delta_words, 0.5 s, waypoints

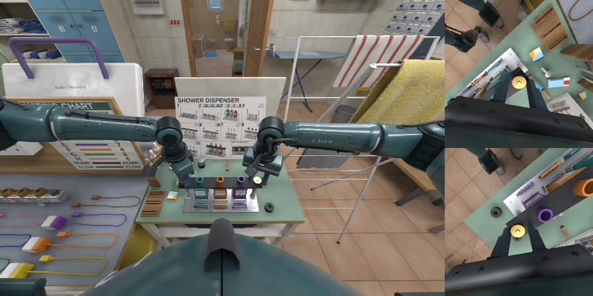R 122 437 300, -1 100 0, -92 0 38, 35. L -136 436 299, -1 100 0, -62 0 78, 35. Base. Head 0 44. Camera 563, 0 69 72, 100 0 0

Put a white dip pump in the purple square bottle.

R right 19 up 48 near 10 ccw 10 open 13 L left 3 up 44 away 3 ccw 10 close 10 B500500500
